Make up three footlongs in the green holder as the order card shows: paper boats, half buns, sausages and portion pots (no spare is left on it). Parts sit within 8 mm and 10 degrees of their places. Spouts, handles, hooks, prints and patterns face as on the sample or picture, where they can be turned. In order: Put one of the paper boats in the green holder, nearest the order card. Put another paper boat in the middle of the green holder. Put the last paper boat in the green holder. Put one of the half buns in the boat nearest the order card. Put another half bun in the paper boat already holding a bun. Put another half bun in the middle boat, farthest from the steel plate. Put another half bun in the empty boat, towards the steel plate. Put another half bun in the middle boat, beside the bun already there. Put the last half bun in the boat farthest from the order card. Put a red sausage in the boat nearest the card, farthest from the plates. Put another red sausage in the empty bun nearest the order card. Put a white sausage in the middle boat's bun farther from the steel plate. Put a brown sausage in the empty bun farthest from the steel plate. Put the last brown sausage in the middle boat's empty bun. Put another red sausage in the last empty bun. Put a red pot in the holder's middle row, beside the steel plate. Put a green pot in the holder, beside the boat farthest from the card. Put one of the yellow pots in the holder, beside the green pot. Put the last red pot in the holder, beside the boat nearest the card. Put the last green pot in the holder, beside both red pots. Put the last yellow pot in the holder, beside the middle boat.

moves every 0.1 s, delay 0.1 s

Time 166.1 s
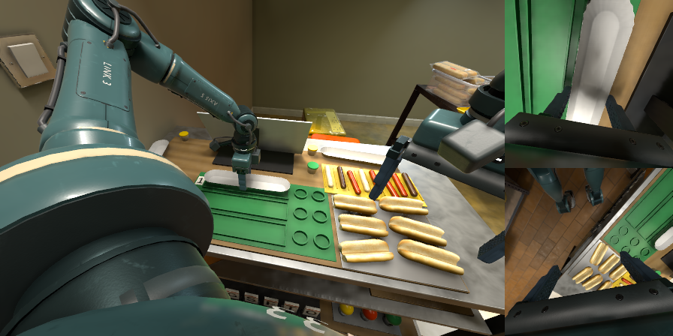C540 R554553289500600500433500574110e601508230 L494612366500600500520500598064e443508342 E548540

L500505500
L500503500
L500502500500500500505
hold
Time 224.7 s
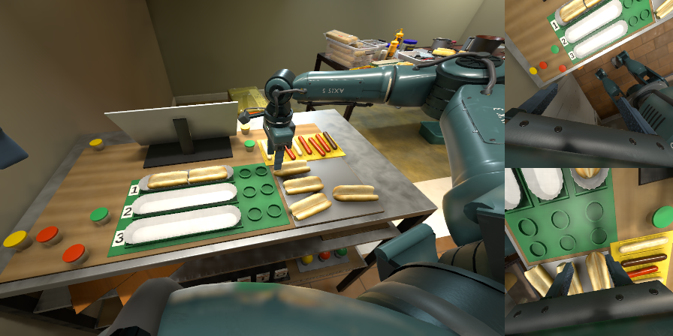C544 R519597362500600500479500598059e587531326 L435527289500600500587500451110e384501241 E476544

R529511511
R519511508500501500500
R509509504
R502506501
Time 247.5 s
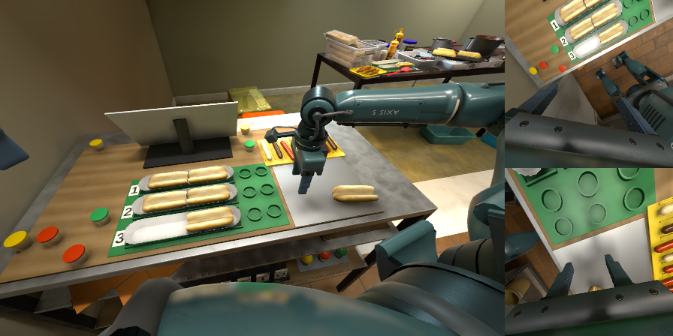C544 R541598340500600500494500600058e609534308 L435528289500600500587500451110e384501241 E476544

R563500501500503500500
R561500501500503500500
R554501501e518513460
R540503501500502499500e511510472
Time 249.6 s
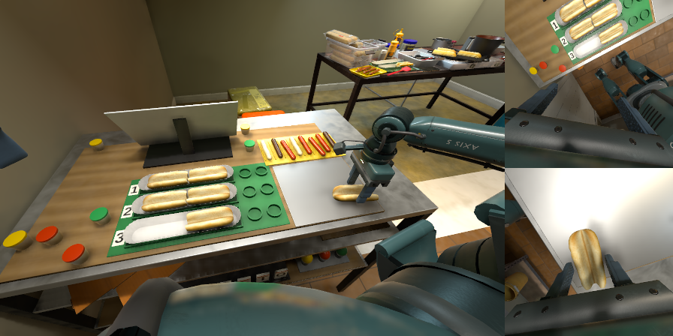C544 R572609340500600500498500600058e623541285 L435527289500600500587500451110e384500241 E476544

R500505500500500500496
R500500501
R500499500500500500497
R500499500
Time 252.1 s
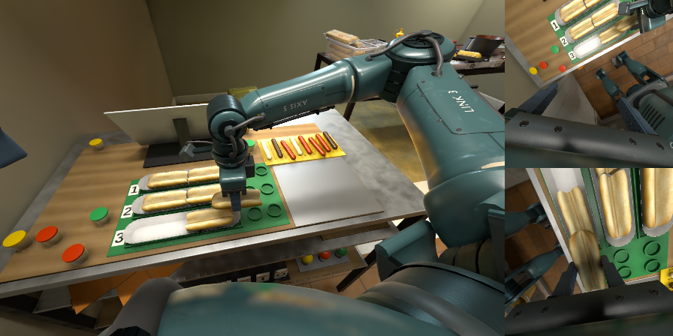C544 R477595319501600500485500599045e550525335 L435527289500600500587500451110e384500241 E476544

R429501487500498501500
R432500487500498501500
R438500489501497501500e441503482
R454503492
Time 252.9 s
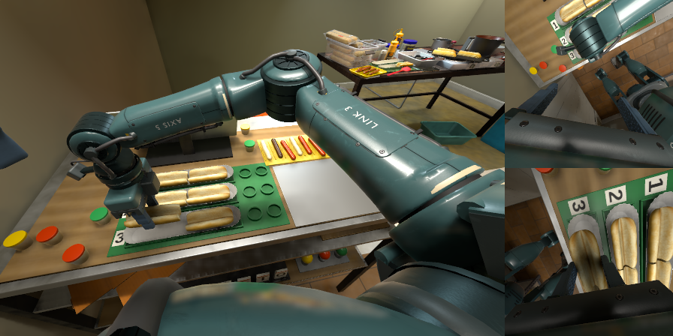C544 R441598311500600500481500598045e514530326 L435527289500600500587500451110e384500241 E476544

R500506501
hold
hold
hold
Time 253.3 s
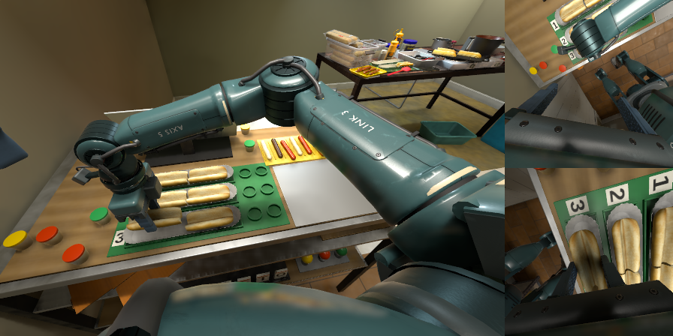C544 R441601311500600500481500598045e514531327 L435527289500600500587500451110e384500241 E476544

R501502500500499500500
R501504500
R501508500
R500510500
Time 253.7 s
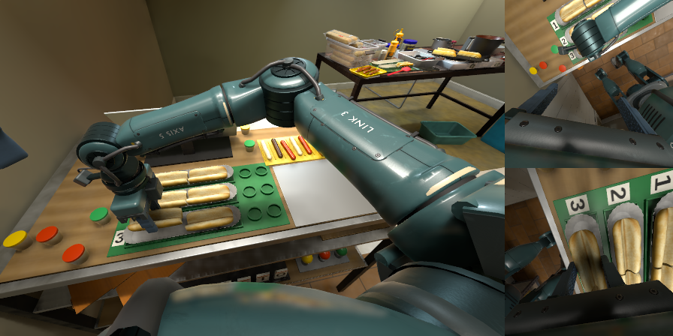C544 R442602311500600500480500598045e514532327 L435527289500600500587500451110e384500241 E476544

R500512500
R500512500
R500511500
R500508500
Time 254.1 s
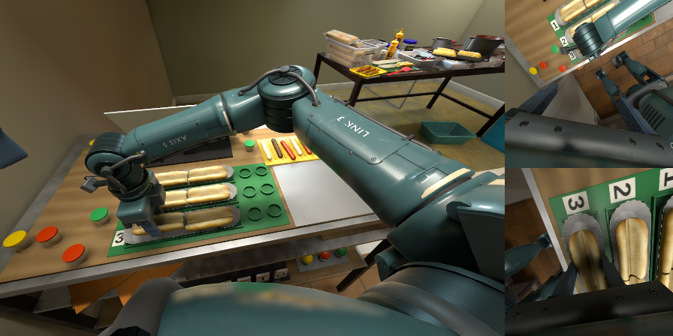C544 R441608311500600500480500598045e514534327 L435527289500600500587500451110e384500241 E476544

R500504500
R500502500500500500513
hold
hold
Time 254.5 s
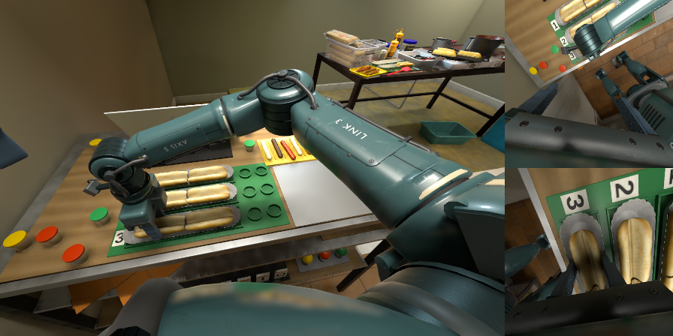C544 R441609311500600500480500598056e514535327 L435527289500600500587500451110e384500241 E476544

hold
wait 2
R500494500
R501487501
R506474506500502500500
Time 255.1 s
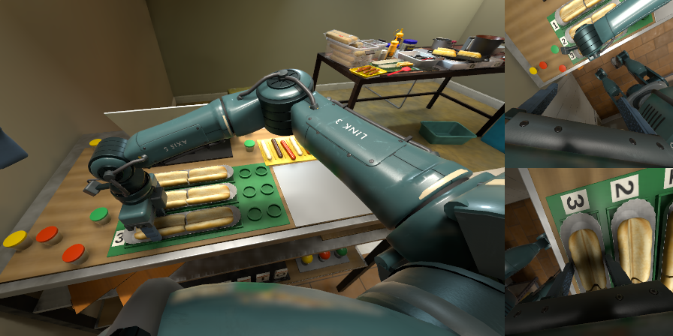C544 R442607311500600500480500598058e514534327 L435527289500600500587500451110e384500241 E476544

R514463512500506500466
R528458522500512500500
R541461532500517500500
R549473538500520500500
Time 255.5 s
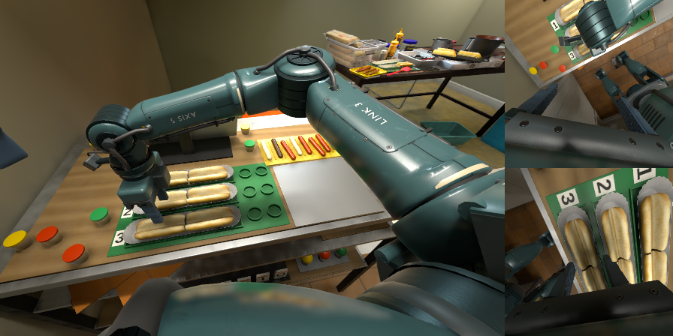C544 R453590321500600500496500600039e528524331 L435527289500600500587500451110e384500241 E476544

R552487541500522500500
R553496541499523499500e553495506
R553499541499522499500e550497502
R553500542500522499500e548500499
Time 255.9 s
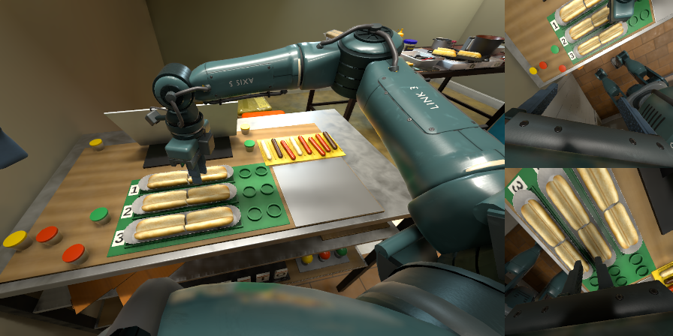C544 R473586337500600500525500597024e551522334 L435527289500600500587500451110e384501241 E476544

R553500542500522499500e547501496
R553500542500522500500
R553501541500522500500
R553500541501522499500
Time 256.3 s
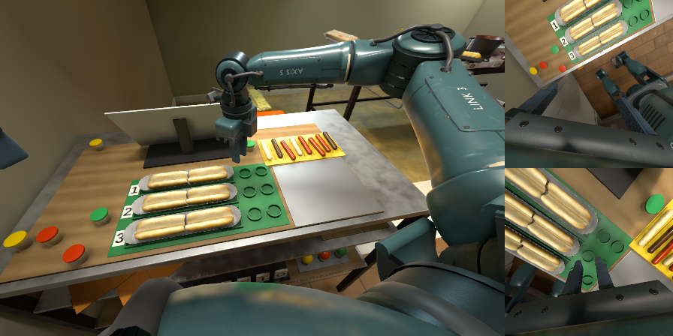C544 R496586355499600499556501583024e570524332 L435527289500600500587500451110e384501241 E476544

R552500542501522499500
R552500542500522500500
R553501542500522500500
R553501541500522499500e512502495
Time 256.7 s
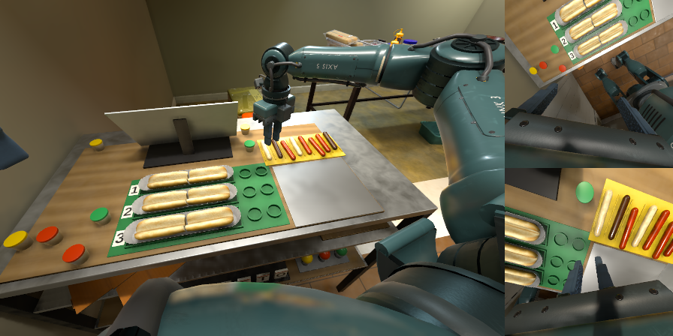C544 R522586376499600500583501556024e581526329 L435528289500600500587500451110e384501241 E476544

R552502541500522499500e506500497
R549507540501521500500
R545516536501519500500
R533527526500514499500
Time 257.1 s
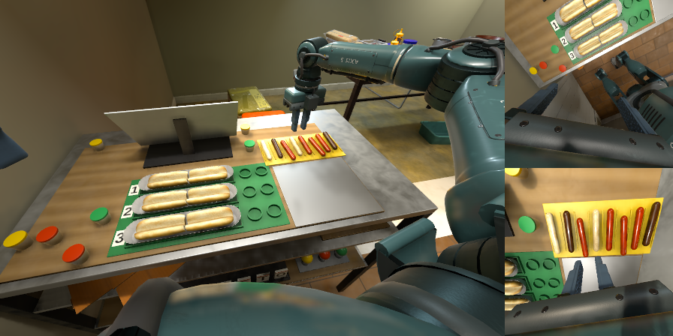C544 R541588391499600500595501531024e582528328 L435527289500600500587500451110e384501241 E476544

R519535517500508499500
R508535508501503499500
R502530502501501500500
R499520500
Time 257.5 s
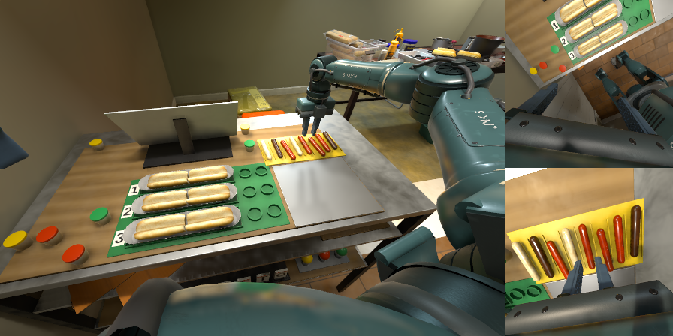C544 R549602398500600500598500520024e580535330 L435527289500600500587500451110e384500241 E476544

R499511500
hold
hold
hold
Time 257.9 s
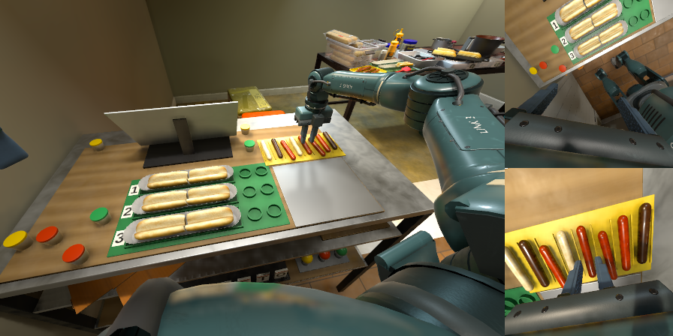C544 R549607398500600500598500520024e579536330 L435527289500600500587500451110e384501241 E476544

R499502499
R499505499
R500510499
R500513499
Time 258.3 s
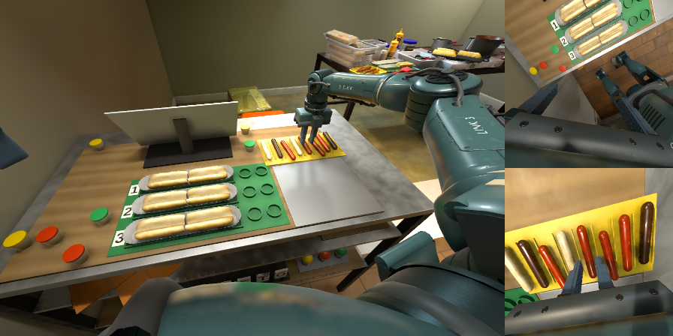C544 R548609397500600500598500520024e579537330 L435527289500600500587500451110e384501241 E476544

R500513499
R500511500500499500497
R500505500500499500496
hold
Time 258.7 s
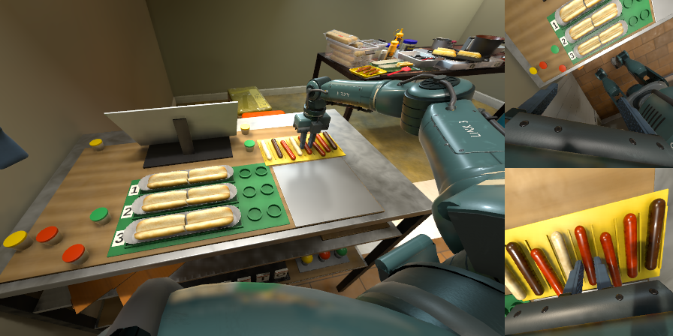C544 R548613397500600500598500521020e579539330 L435527289500600500587500451110e384501241 E476544

R500501500500500500497
hold
R500501500500500499497
hold
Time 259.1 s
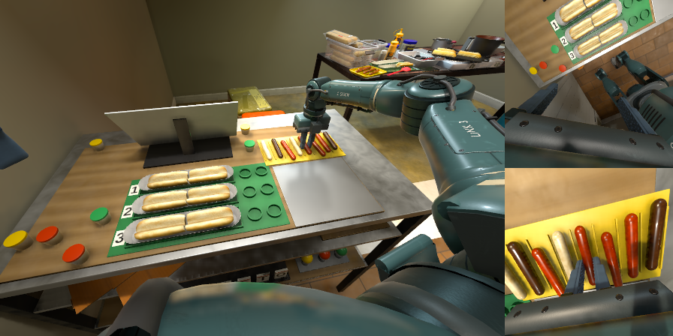C544 R548613397500600500598500521017e579539331 L435527289500600500587500451110e384501241 E476544

hold
R501495500500500500496
R501488500500500500509
R500474500
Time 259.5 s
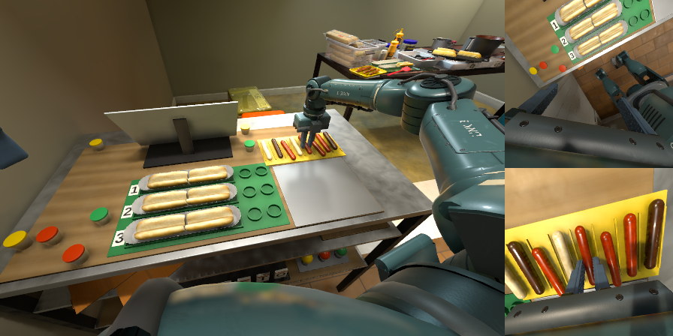C544 R548611397500600500598500521016e579538330 L435527289500600500587500451110e384500241 E476544

R499461500500500500509
R498455499
R494454497500498501500
R482454493500493501500
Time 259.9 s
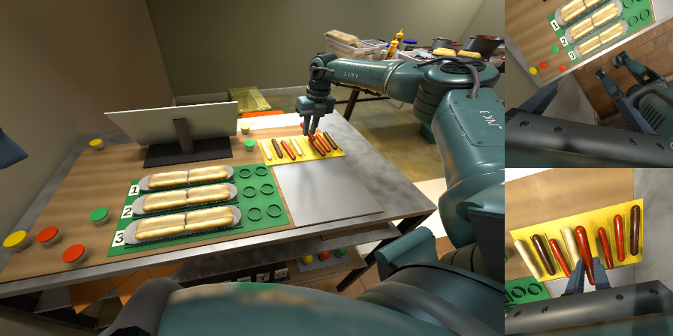C544 R547592397500600501598500522017e581531329 L435527289500600500587500451110e384500241 E476544

R468454487499487500500e492478500
R453454482499482499500e485476501
R444454478500478500500
R440454477500476500500
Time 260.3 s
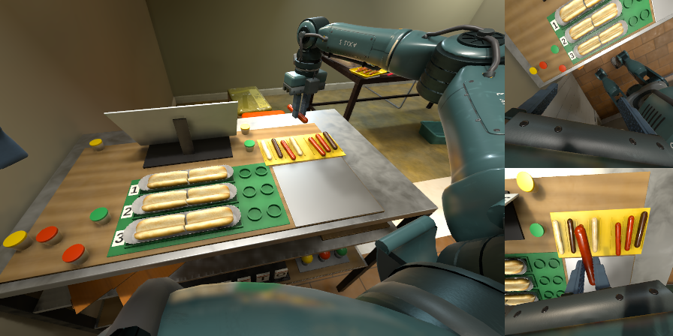C544 R529572389500600501589500546017e576521330 L435527289500600500587500451110e384500241 E476544

R440456476499476500500
R440463476499476500500
R440473477500476501500
R440485477500476501500
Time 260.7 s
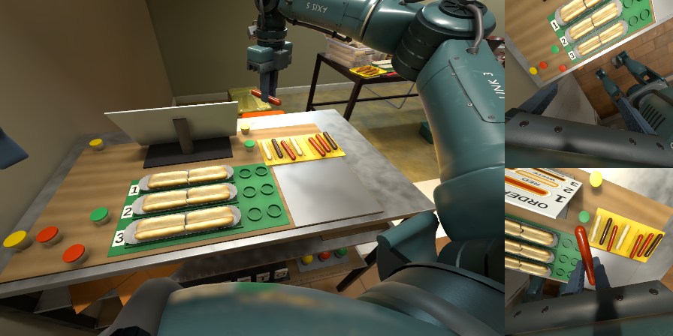C544 R503556379500600500567500575017e561514331 L435527289500600500587500451110e384501241 E476544

R440495476500476500500
R440502477500476500500e457496499
R440506477500477501500
R440515477500477501500
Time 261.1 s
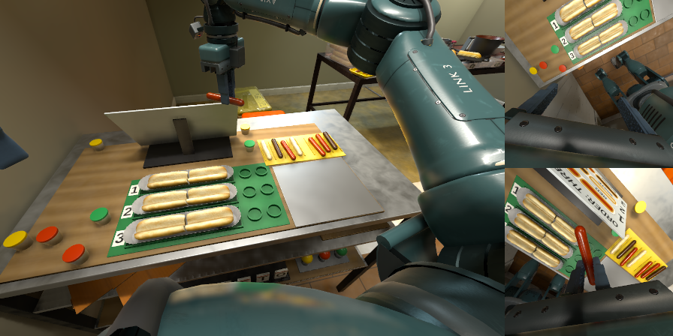C544 R473557367500600500532500595017e542512331 L435527289500600500587500451110e384501241 E476544

R440525477500476500500
R440537477500476500500
R441546477500477501500
R446554479500479501500
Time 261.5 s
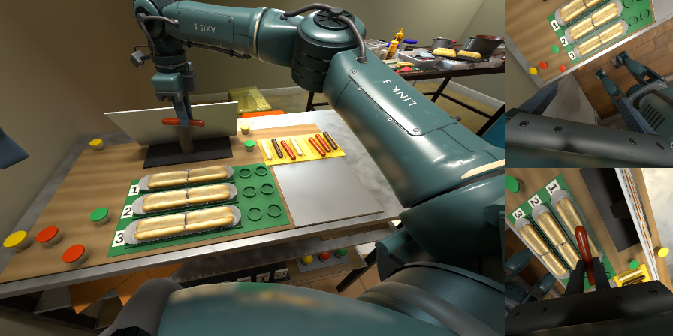C544 R448574356500600499497501600017e520521328 L435527289500600500587500451110e384501241 E476544

R454557483501482500500
R470554489501488500500
R485547495501494501500
R495537499500498501500
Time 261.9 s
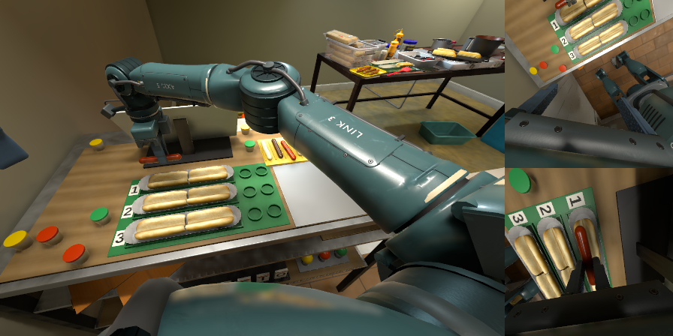C544 R437594351500600500481500598017e506534322 L435527289500600500587500451110e384501241 E476544

R500526500
R501515501
R501507501
hold
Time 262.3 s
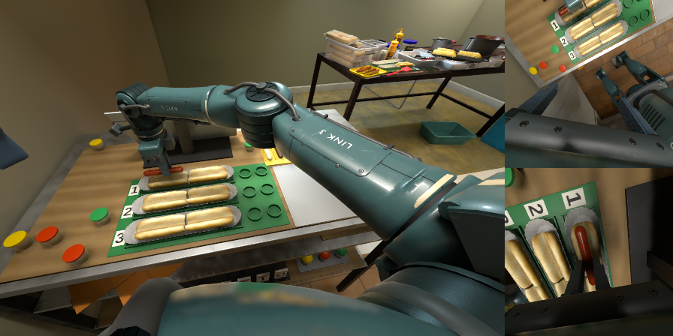C544 R436602351500600500481500598017e505538321 L435527289500600500587500451110e384501241 E476544

hold
hold
R499501500
R499503500
R499506500
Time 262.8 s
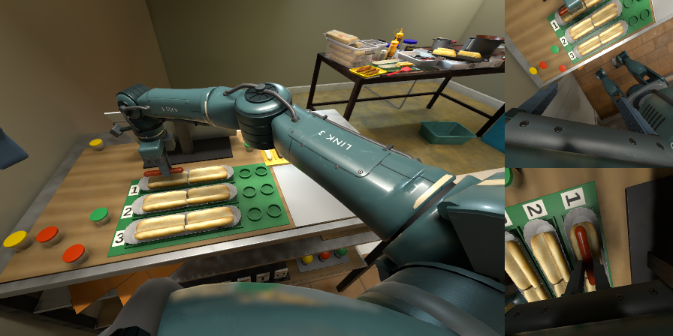C544 R436602351500600500481500598017e505539321 L435527289500600500587500451110e384501241 E476544

R500507501
R500506500
R500504500
R500503500
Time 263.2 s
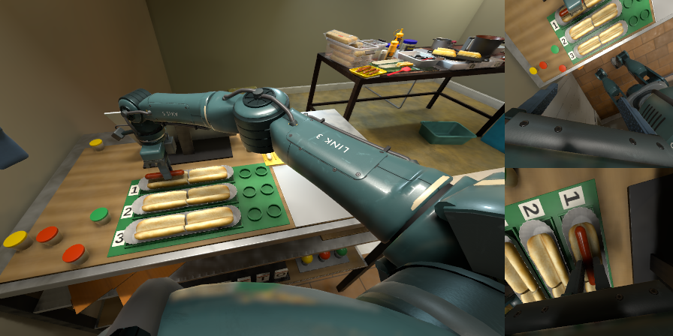C544 R436605351500600500481500598017e504540321 L435527289500600500587500451110e384501241 E476544

R500502500500500500510
R500501500500500500506
hold
hold
